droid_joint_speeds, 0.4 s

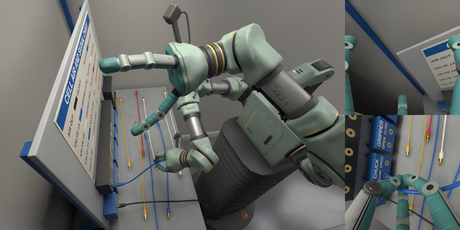R joints 111 1 -111 96 121 -126 -7, 557 -50 1048, 52 -50 -69, -56 41 -72, 0, tips 0 -4 147, 5 4 148, -5 4 148. L joints 139 11 -95 67 -139 82 -51, 656 42 1535, 98 0 -17, 0 -100 0, 142, tips 0 82 147, 71 -41 147, -71 -41 147. Torso joints 362. Base. Camera 673 287 1732, -29 -61 -74, -93 35 8

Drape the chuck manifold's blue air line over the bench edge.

[0.31, -0.02, 0.03, 0.59, 0.31, 0.24, 0.40, 0.53, 0.000, 0.000, 0.000, 0.000, 0.000, 0.000, 0.000, 0.000, 0.000, 0.00, 0.00, 0.00, 0.01, 0.00, 0.00, 0.00, 0.00, 0.000, 0.000, 0.000, 0.000, 0.000, 0.000, 0.000, 0.000, 0.000, 0.000, 0.000, 0.000, 0.000]
